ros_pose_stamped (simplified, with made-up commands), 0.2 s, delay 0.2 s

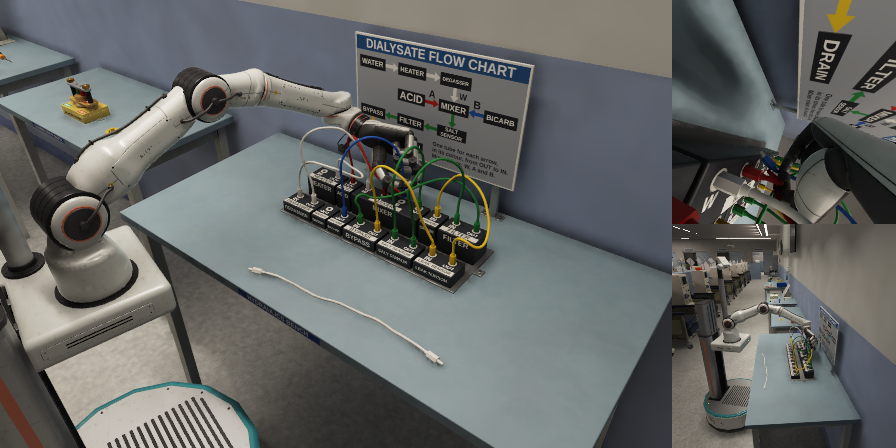R 788 -161 118, -39 -80 -46, 90 -44 -1, 0, tips 25 56 154, 27 73 157, 10 64 89, -15 61 80, -31 59 72. Base. Camera 0 -1036 836, 45 68 -57, 82 -58 -5
pose: {position: {x: 0.7880, y: -0.1605, z: 0.1184}, orientation: {x: 0.721, y: 0.456, z: -0.445, w: 0.271}}
gripper: {position: 0.0000}
thumb: {thumb_x: 0.0246, thumb_y: 0.0560, thumb_z: 0.1541}
index: {index_x: 0.0270, index_y: 0.0729, index_z: 0.1566}
middle: {middle_x: 0.0096, middle_y: 0.0636, middle_z: 0.0887}
ring: {ring_x: -0.0146, ring_y: 0.0606, ring_z: 0.0796}
little: {little_x: -0.0311, little_y: 0.0593, little_z: 0.0722}
base: {forward: 0.0000, left: 0.0000, turn_left: 0.000}

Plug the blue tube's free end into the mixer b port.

pose: {position: {x: 0.7861, y: -0.1651, z: 0.1379}, orientation: {x: 0.721, y: 0.455, z: -0.446, w: 0.271}}
thumb: {thumb_x: 0.0269, thumb_y: 0.0736, thumb_z: 0.1452}
index: {index_x: 0.0303, index_y: 0.0560, index_z: 0.1456}
middle: {middle_x: 0.0095, middle_y: 0.0636, middle_z: 0.0887}
ring: {ring_x: -0.0146, ring_y: 0.0607, ring_z: 0.0794}
little: {little_x: -0.0302, little_y: 0.0589, little_z: 0.0726}
base: {forward: 0.0000, left: 0.0001, turn_left: 0.000}
